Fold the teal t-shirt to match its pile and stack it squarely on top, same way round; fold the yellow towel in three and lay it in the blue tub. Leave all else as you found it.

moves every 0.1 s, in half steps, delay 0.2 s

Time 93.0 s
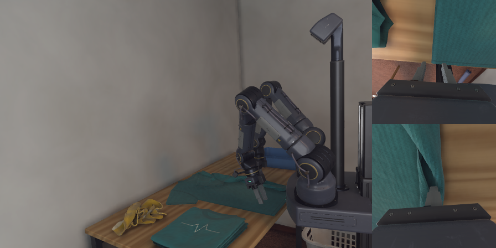C509 R598659656500600500560500580000e613526639 L579649564528594480560500580040e563527534

R494506473
R490500468
R490498468
R495498467498500500500
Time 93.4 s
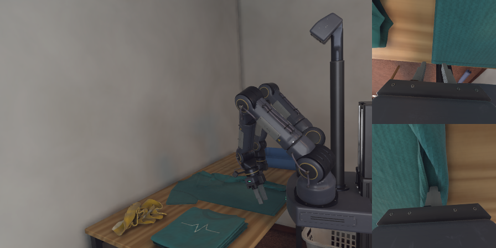C509 R597662651500600500560500580000e610527638 L579649564528594479560500580040e563527534

R501498466497500495500
R507498465495500493500
R511498465495500493500
R513498468497500495500
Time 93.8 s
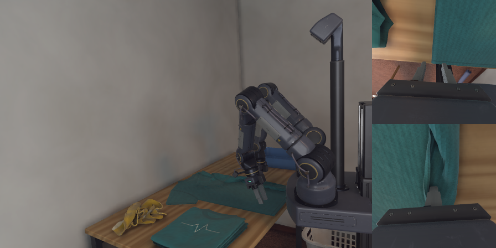C509 R597662644503600498560500580000e607526634 L579649564528594479560500580040e563527534

R515498468497500495500
R515498468497500495500
R515498466495500493500
R515498466495500493500
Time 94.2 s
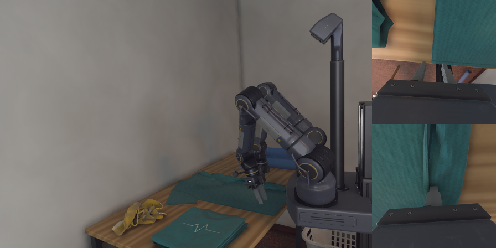C509 R599661639506600496560500580000e606526631 L579649564528594480560500580040e563527534

R517498468495500493500
R517498468493500493500
R517498468493500491500
R517498468493500491500
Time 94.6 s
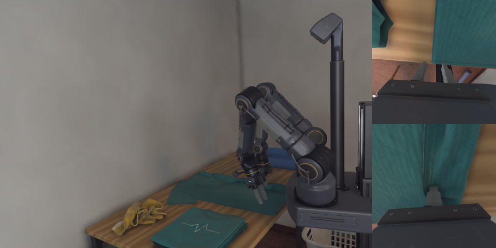C509 R602661632511599492560500580000e604525629 L579649564528594480560500580040e563527534

R519498468495500493500
R519498468493500493500
R519498468493500491500
R517498468493500491500
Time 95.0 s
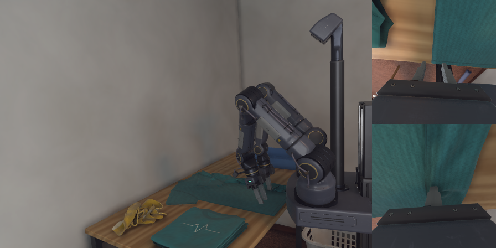C509 R606661626516598488560500580000e603526627 L579649564528594480560500580040e563527534

R517498468495500493500
R519498468495500493500e488504486
R519498468493500491500
R519498468493500491500
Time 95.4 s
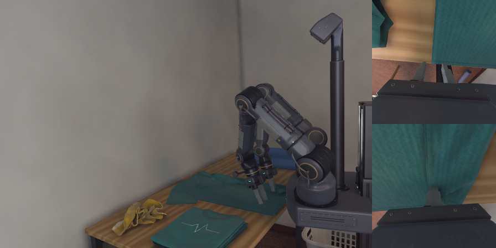C509 R609661620522596484560500580000e601526625 L579649564528594480560500580040e563527534

R519500468493500491500
R518500470495500493500
R513498478495500495500
R508498485
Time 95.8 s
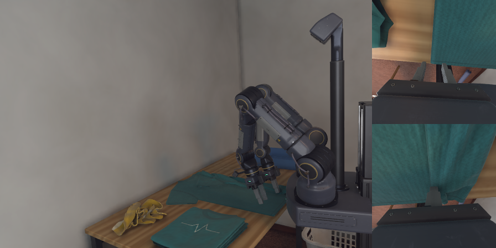C509 R613661613529593479560500580000e598528623 L579649564528594480560500580040e563527534

hold
hold
hold
hold
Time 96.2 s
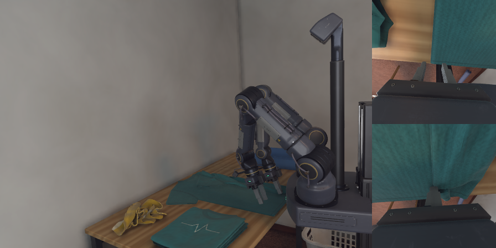C509 R614661611530593477560500580000e598528624 L579649564528594480560500580040e563527534

R500492500
R500484502
R503474508500500498500
R506470515
R511478524
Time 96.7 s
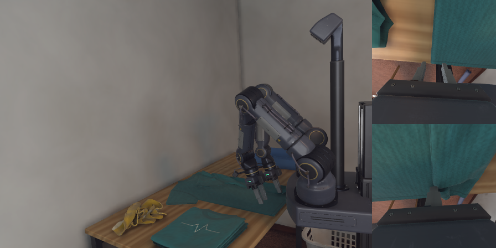C509 R614658612530593478560500580000e601525623 L579649564528594480560500580040e563527534

R516486529
R520494531
R522496529
R524498532
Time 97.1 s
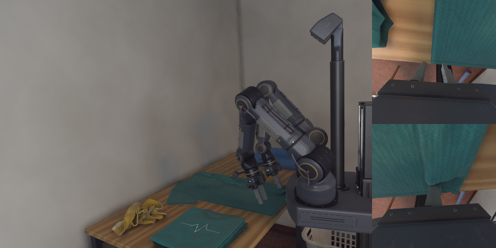C509 R617655617530593477560500580000e606522624 L579649564528594480560500580040e562528534

R524498530
R524500528
R523506524500500498500
R520518517498500498500
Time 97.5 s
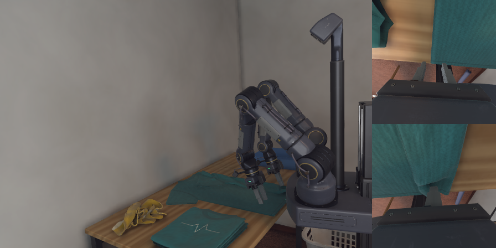C509 R622655624530593477560500580000e608522629 L579649564528594480559500580040e562528534

R515526508499500496500
R511526494497500495500
R507520483497500495500
R504510472497500495500
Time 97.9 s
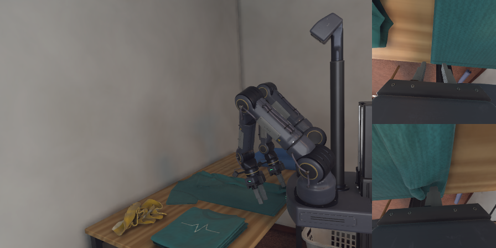C509 R625659626533591476560500580000e605528633 L579649564528594480559500580040e562527534

R499502464497500495500
R496498461497500495500
R494498461
R496500459497500495500
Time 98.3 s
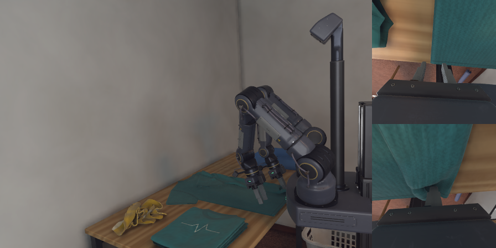C509 R625661620536590473560500580000e601530632 L579649564528594480560500580040e563527534

R496500461497500495500
R494498461497500495500
R494498461497500495500
R492498460497500495500
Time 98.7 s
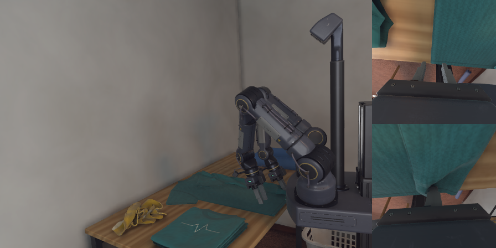C509 R623661612539588472560499580000e598531628 L579649564528594480560500580040e563527534

R489500462496500497500
R487500462496500497500
R487500464496500497500
R488498470497500495500
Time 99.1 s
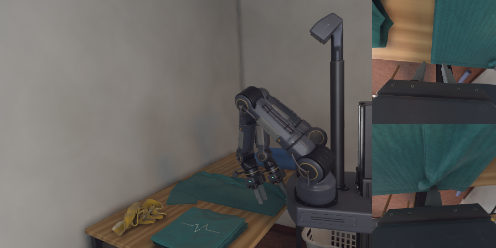C509 R621661604541586470559500580000e594532624 L579649564528594480560500580040e563527534

R491498478
R496498489
R499500496
hold
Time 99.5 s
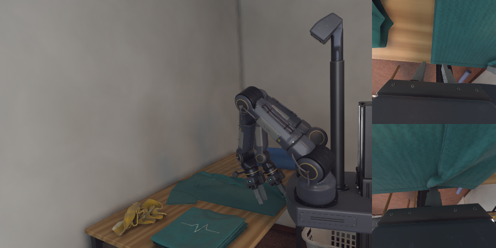C509 R619661600543585469559500580000e593533621 L579649564528594480560500580040e563527534

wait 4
R502500500
hold
hold
hold
R493488503503500505536
R484472512506500511500
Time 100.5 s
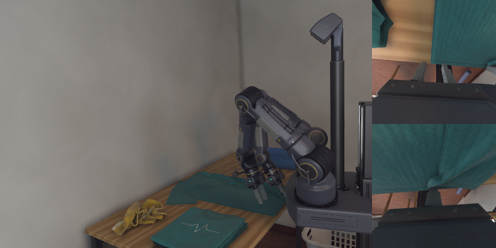C509 R619661600543585469559500580000e593533622 L579649564528594480560500580040e563527534

R471450522510502514500
R461434531510500514500
R453430532512498518500
R449436533515494522500
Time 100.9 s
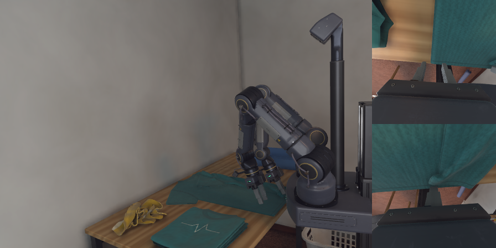C509 R615654603537589473560500580011e603522618 L579649564528594480560500580040e563527534

R445440532517492523500
R439436533517490523500
R432436535515490522500
R432436535513492522500
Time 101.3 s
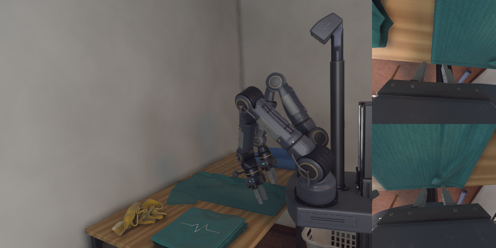C509 R603641610523596483556501583036e620511612 L579649564528594480560500580040e562528534

R433436533511492520500
R431436532512492518500e540488492
R431438530512494518500e527492492
R433436531512494518500
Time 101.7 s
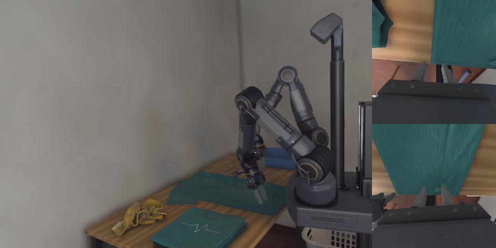C509 R587626618508600494550501586036e631507611 L579649564528594480559500580040e562528534

R433434533510494516500
R437440531510494514500
R444450524508496513500
R461464517507496509500
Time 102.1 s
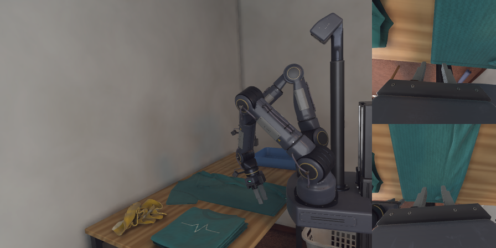C509 R573613625497600501547500588036e635506611 L579649564528594480560500580040e562528534

R480478509503498505500
hold
hold
hold
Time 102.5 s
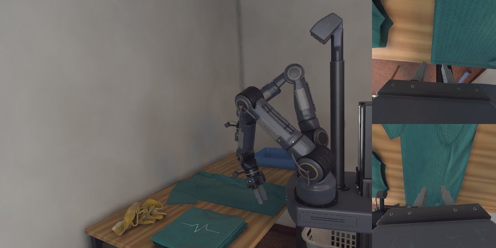C509 R567608627492600504545500589036e636506611 L579649564528594480560500580040e563528534

hold
R483506493502498502496 L502500498500500500492
R461514488501496504500 L504502499
R438522481503494508500 L506504499
R423526477503494510500 L508506501
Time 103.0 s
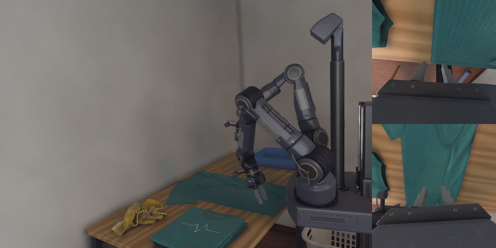C509 R565609627491600504544500590036e632506610 L580649564528594479560500580040e562528534

R413532475504492511500 L510506501
R411532475504492511500 L508506501
R409532475504490513500 L508504499
R411530475504490513500 L508504499
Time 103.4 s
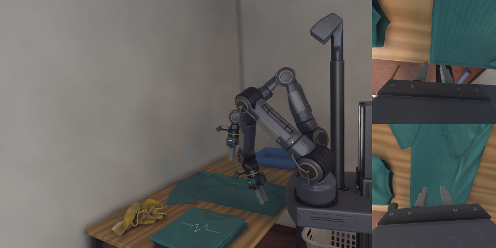C509 R546616622484599506539500592032e617511605 L581650564528594479559500580032e563528536

R410532477504490513500 L510504501
R410534477504490515500 L508506501
R414534479504492515500 L508506501
R412534479504490515500 L508506499
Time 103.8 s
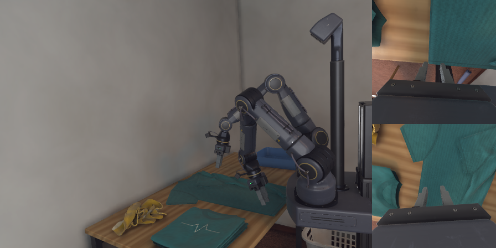C509 R530622617477597507534501594032e604518602 L582651565528594479560500580032e563529537

R412534481504490515500 L508506499
R411536485506488517500 L508506499
R413540489506488517500 L508508501
R414542491506488517500 L508508501502502500500
